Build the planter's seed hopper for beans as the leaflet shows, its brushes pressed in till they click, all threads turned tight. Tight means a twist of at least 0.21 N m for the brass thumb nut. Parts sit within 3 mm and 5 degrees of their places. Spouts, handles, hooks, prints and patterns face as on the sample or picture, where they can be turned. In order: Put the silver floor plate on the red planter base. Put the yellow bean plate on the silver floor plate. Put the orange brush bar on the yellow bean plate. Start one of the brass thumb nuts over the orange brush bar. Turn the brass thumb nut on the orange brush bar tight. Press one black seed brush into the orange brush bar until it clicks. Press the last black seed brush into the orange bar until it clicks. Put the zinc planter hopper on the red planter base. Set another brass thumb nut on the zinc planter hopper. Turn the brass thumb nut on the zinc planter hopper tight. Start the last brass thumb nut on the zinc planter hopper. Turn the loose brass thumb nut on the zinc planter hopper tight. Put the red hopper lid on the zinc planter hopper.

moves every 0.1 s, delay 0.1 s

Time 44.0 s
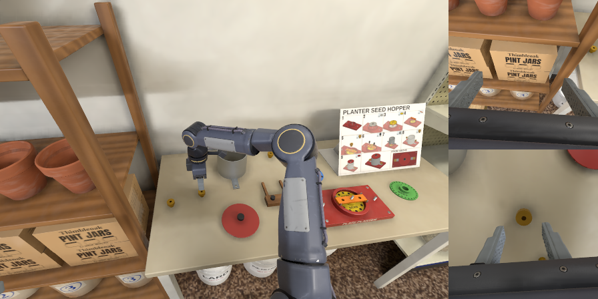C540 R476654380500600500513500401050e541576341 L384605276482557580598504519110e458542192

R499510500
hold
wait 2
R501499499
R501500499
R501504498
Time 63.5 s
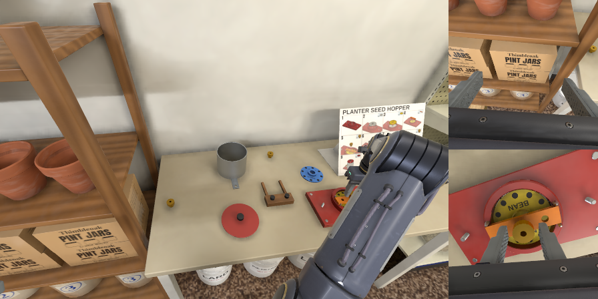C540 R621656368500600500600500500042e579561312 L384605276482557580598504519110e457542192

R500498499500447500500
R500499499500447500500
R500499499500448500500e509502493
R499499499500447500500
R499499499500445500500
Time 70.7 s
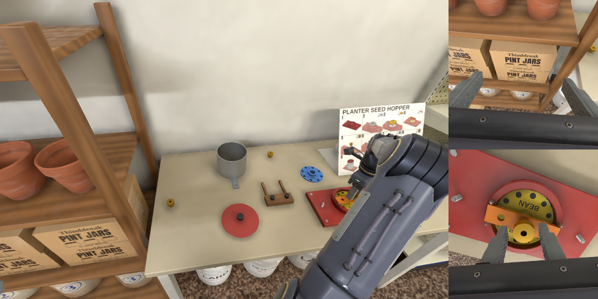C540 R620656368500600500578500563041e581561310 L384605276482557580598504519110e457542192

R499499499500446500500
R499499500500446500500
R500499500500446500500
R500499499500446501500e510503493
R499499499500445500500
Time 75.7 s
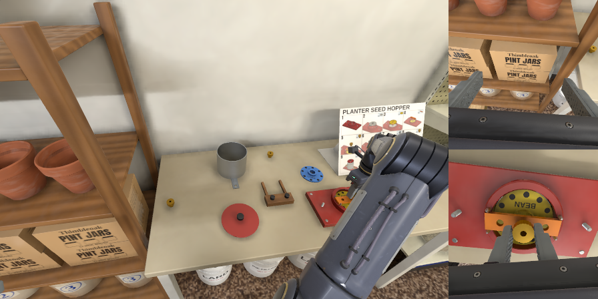C540 R620656368500600499596500527028e580561311 L384604276482557580598504519110e457542192

R499498499500534500500
R499498499500526500500
R499499499500518500500
R499499499500510500500
hold
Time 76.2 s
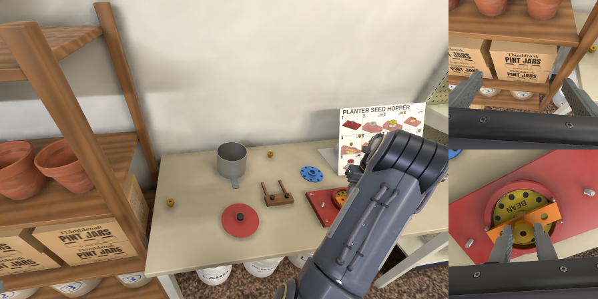C540 R621656368500600500598500480028e578561313 L384604276482557580598504519110e457542192

hold
R499499499500501500514
hold
hold
hold
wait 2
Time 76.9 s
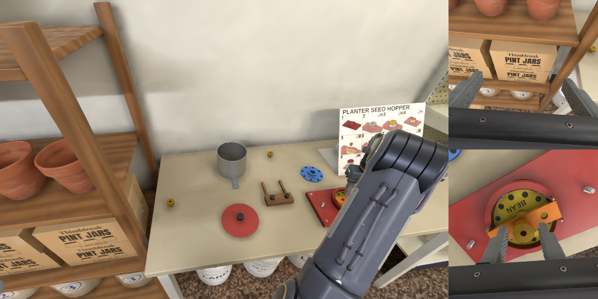C540 R620656368500600499597500477042e578561313 L384604276482557580598504519110e457542192

hold
R499498499500498500500
R499497499500495500500
R500496499501490500500
R500496499501486500500e504498495
R500495499500483500500e504498495
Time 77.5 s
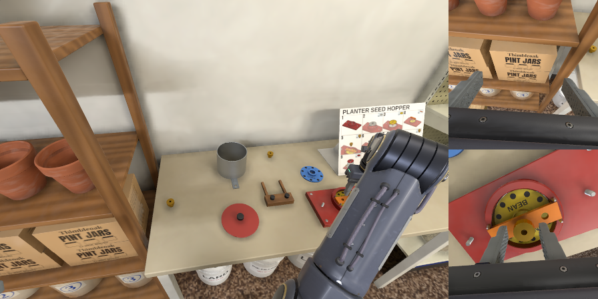C540 R620655368500600500599500485042e578560313 L384604276482557580598504519110e457542192

R500494499500482499500e503499496
R499494499500483500500
R498493499500484500500
R494483500500487500500
R486472500500490500497
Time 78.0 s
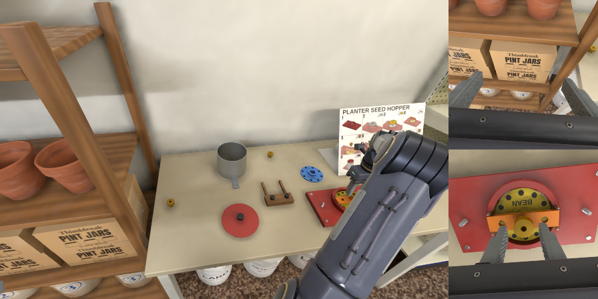C540 R620653368500600500599500514042e579560310 L384605276482557580598504519110e457542192

R471468501500489500500
R457471502500485500500
R449479503500483500500
R446485503500482500500
R444491503500482500500
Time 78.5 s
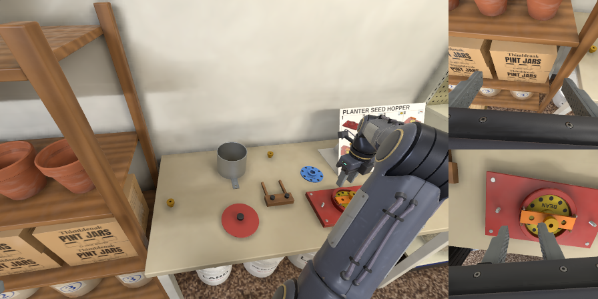C540 R603638369500600500591500541039e572551303 L384605276482557580598504519110e457542192

R444496503500482500500
R445500503500482501500
R445504504500482501500
R446508503500483500500
R447513503500483500500
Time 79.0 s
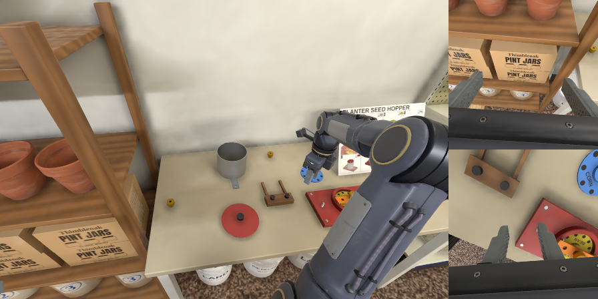C540 R573637371500600500572500569039e566546300 L384605276482557580598504519110e458542192

R450520503500483500500e498506515
R455526503500483501500
R468528501500488501500
R481527500500493500500
R492521500
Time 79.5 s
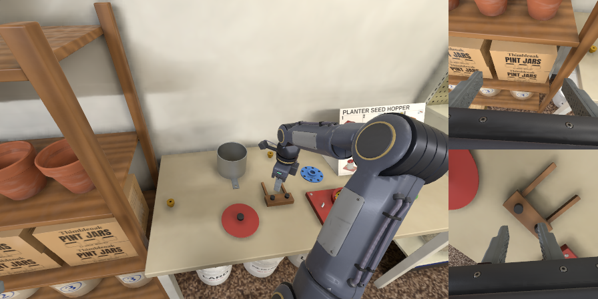C540 R549649373500600500549500587039e564549308 L384605276482557580598504519110e458542192

R498514499
R500507499
hold
hold
hold
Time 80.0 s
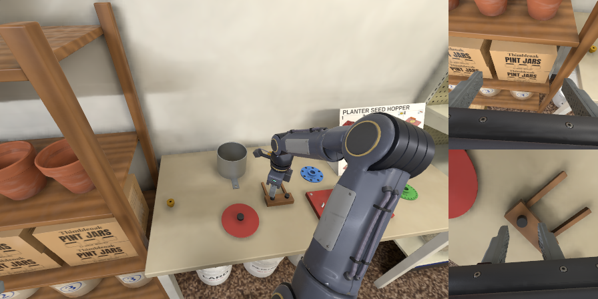C540 R547656373500600500547500588039e563551312 L384605276482557580598504519110e458542192

R500499499
hold
R501500499
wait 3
R500504498
R500509498
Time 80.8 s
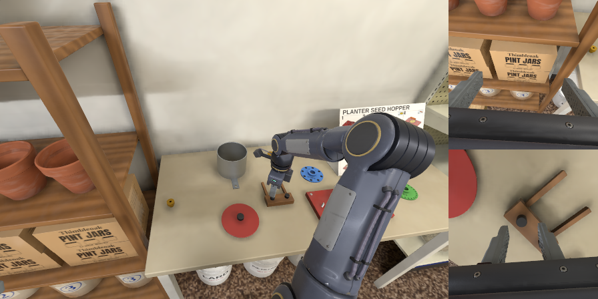C540 R547656373500600500547500588039e564551311 L384605276482557580598504519110e458542192

R500515498
R499519498
R500516498
R500510498
R500505499
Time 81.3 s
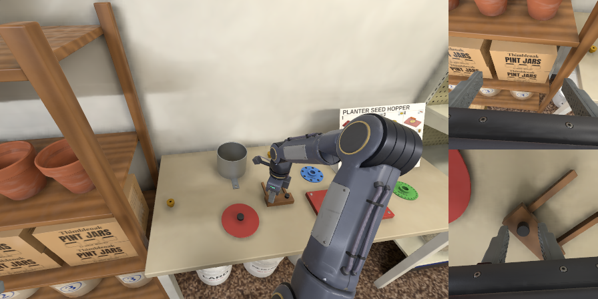C540 R547665372500600500547500588039e563554315 L384605276482557580598504519110e458542192

R500501499
hold
R500499499500500500461
hold
hold
hold
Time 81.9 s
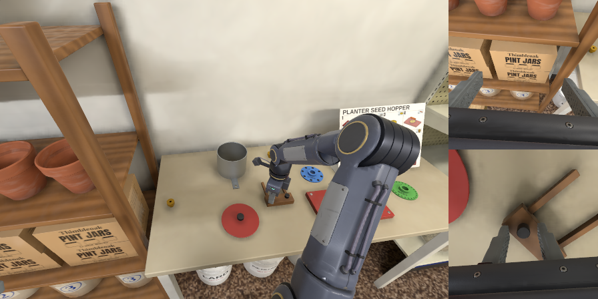C540 R547666372500600500547500588031e563555316 L384605276482557580598504519110e458542192

hold
hold
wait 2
R500493499
R500485499
R503474499500499500500
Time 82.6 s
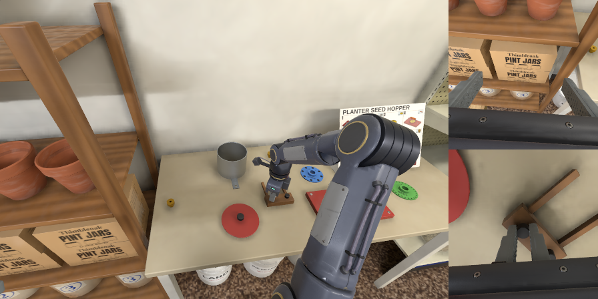C540 R547665372500600500547500588016e563554315 L384605276482557580598504519110e457542192

R508464499500497500500
R520462498500493500500
R533464497500489500500
R541471496500487500500
R546475496500487500500
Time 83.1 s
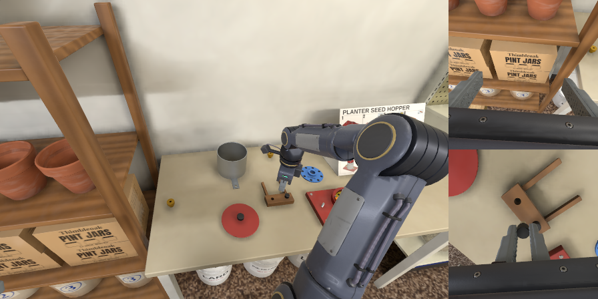C540 R555647371500600500538500593016e565548305 L384605276482557580598504519110e458542192

R549482495500487500500
R550486495500487500500
R552491495500486500500e512504496
R553495495500486500500
R552500495500487499500
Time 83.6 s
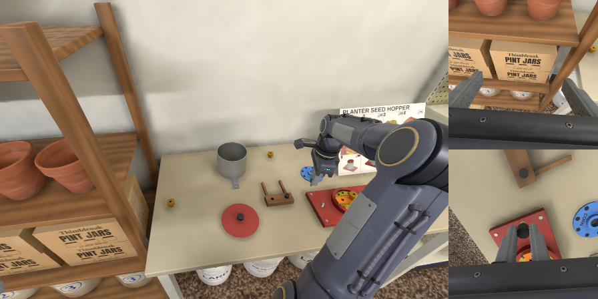C540 R582638369499600500514500599016e570547299 L384605276482557580598504519110e457542192

R550505495500487499500
R547514495500487499500
R541522496500488500500
R529526497500492500500
R515526498500496499500
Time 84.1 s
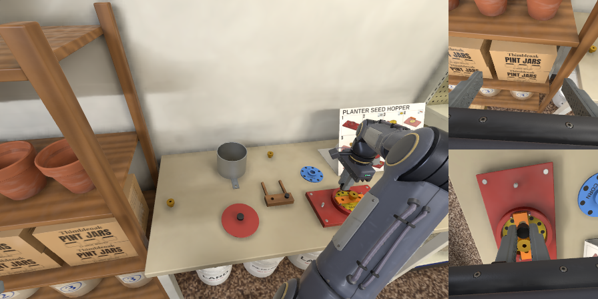C540 R608643367500600500490500599016e577553303 L384605276482557580598504519110e457542192

R504519499500498499500
R500512499
hold
R499501499
hold
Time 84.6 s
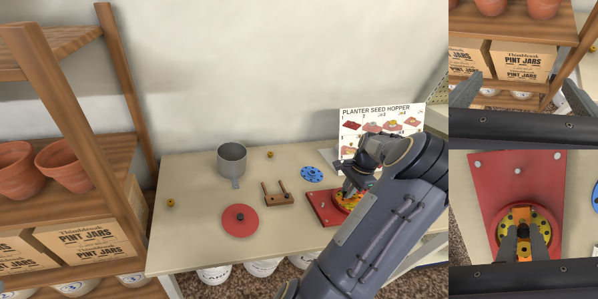C540 R612653367500600499486501599016e580557306 L384605276482557580598504519110e457542192

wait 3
R499501499
R499503498
R499505498
R500506498
R500508499
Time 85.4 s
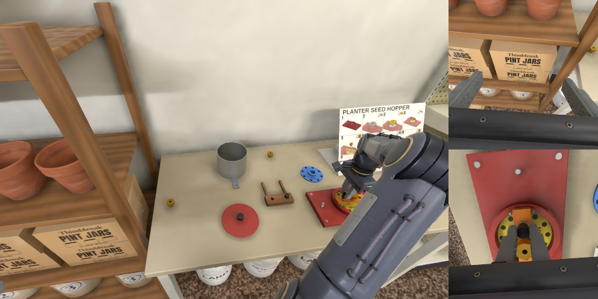C540 R612655367500600499486501599016e580557306 L384605276482557580598504519110e457542192

R500508499
R499505499
R499501499
hold
hold
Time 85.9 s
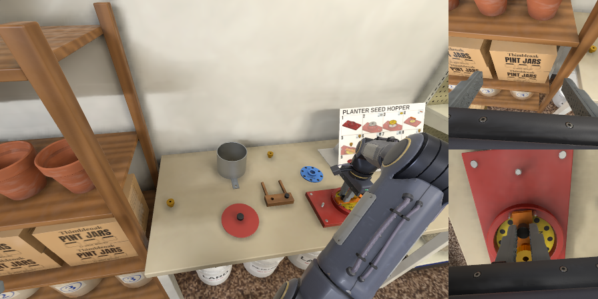C540 R612658366500600499486501599016e581559307 L384605276482557580598504519110e457542192

hold
R499502500
R500505500
R500507499
R500509499
R500512499
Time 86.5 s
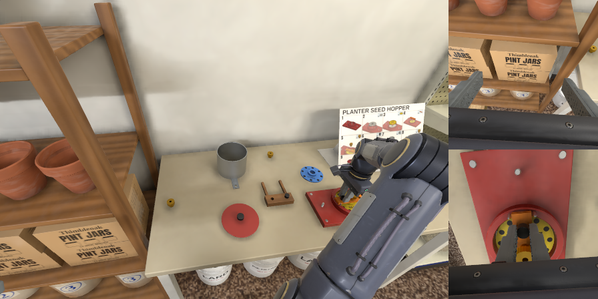C540 R612659367500600500486500599016e581559308 L384605276482557580598504519110e458542193

R500514499
R499514499
hold
R499508499
R499504499
R499503499
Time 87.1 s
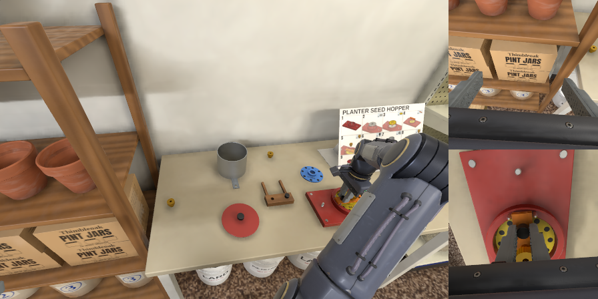C540 R612659367501600500486500599016e582559308 L384605276482557580598504519110e458542193

hold
hold
R499503499500500501509
hold
R499501500
R499499500
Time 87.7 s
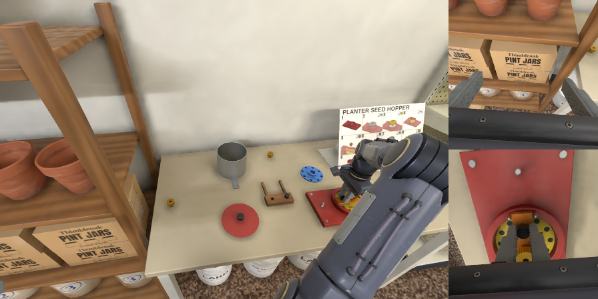C540 R612659367500600500486500599016e581559308 L384605276482557580598504519110e457542193

R499498500
R499496500500500500509
R499495500
R500494500
R500494500501500500509
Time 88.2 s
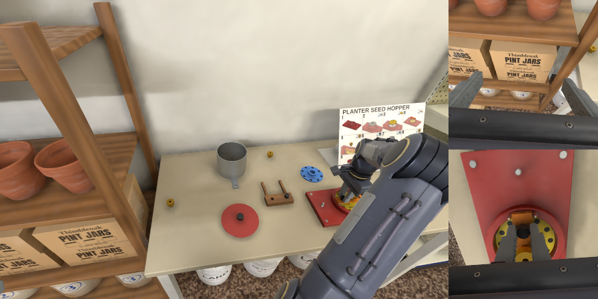C540 R612659366500600499486501599017e581559307 L384604276482557580598504519110e457542192

hold
hold
R499496499
hold
R499497499500500500512
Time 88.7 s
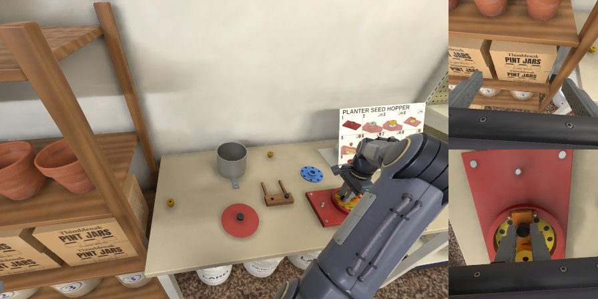C540 R612658366499600500486500599017e581559307 L384604276482557580598504519110e457542192

hold
R499499499
R500494499
R499486499
R494476500e496491491
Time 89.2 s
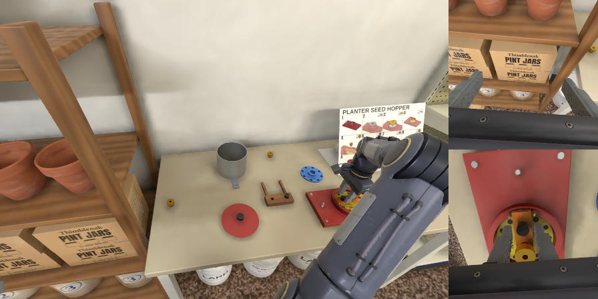C540 R612656366499600500486500599030e581558307 L384605276482557580598504519110e457542192

R486469501500500500510
R472470504
R457476507
R449485508
R447493508
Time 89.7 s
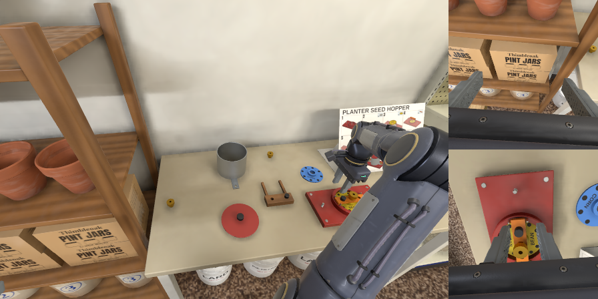C540 R600643369500600500486500599039e575552302 L384605276482557580598504519110e457542192

R447500508
R447505508
R449513508500500500500
R455519507
R467523505
